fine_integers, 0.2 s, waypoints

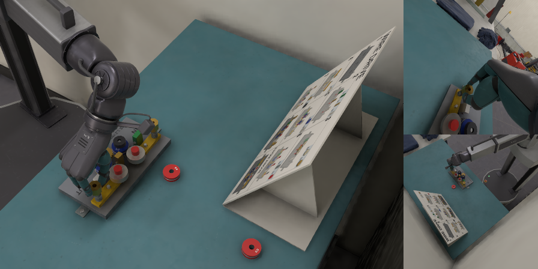R 723 -153 78, 0 0 -100, 3 -100 0, 4, tips 16 29 122, 16 63 122, 7 33 70, -8 29 64, -17 31 57. Base. Camera 1230 -417 890, -41 48 -77, 75 66 1
72293,-15332,7767,-31380,-488,16,366,1565,2944,12191,1619,6347,12248,685,3272,6995,-755,2909,6424,-1684,3085,5652,0,0,0

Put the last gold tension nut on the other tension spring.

72214,-15339,7753,-31390,-522,58,0,1646,3889,11909,1667,5596,12097,684,3282,6972,-781,2929,6325,-1616,3087,5690,17,9,0
